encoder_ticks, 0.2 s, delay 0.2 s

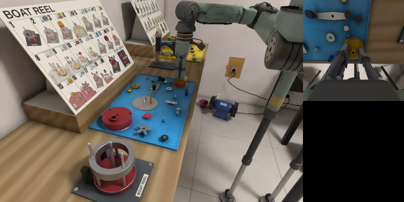R joints 105 95 -80 132 -80 94 -138, 501 -220 59, 0 0 -100, -25 -97 0, 26. Torso joints 617. Camera 586 512 387, 5 -84 -55, -100 -6 1
3243,3127,1137,3546,1142,3118,478,26,617

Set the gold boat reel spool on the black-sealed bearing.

3243,3127,1137,3546,1142,3118,478,0,617
